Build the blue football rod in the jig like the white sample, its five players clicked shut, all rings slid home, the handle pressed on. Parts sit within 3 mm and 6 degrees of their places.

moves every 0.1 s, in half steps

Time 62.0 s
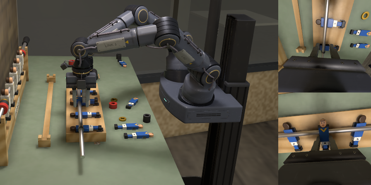C522 R450679658500600500484500599029e500593711 L452664610500600500599500516035e528586608

hold
hold
R507534507
R506522505502500499500
R503512505
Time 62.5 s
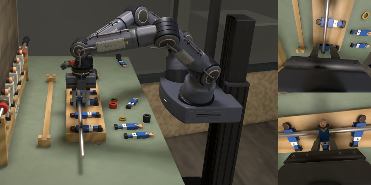C522 R450679658500600500484500599029e501593711 L452664610501600500599499516035e528586608

R502502503501500502513
R502500503500500503500
hold
hold
hold
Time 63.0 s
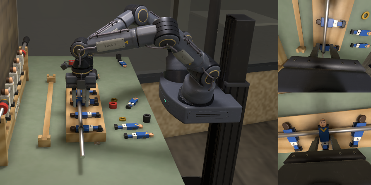C522 R450679658500600500484500599040e501593711 L452664610500600500599500516035e528586608

hold
hold
hold
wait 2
R501488502 L514502502498492501500
R502476503 L527506503498480501500
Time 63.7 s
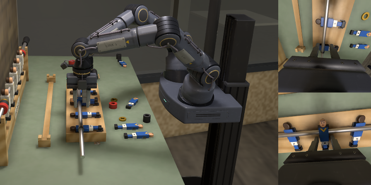C522 R449678658499600501484499599042e501592711 L454665610500600500598500520035e529585608

R512462506500496500500 L548510502500462500500
R524456513500488500508 L567516501500448500515
R546462526500474500500 L586522500500432500500
R569478542500460500500 L599524501500424500500
R592500557500446500500 L604526502500418500500
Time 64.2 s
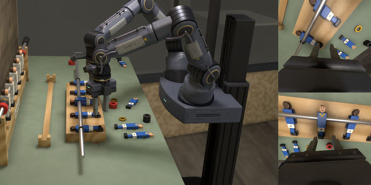C522 R461670665499600500462499592050e506580718 L474670610500600500572500570042e542575609

R608518563499436498500 L603526503500418500500
R614528566499432498500 L600526502500420500500
R616530570502432499500 L600526500500420500500e551470513
R614530566502434499500 L598528499500422500500e545476512
R608532563502438499500 L593530500500426500500
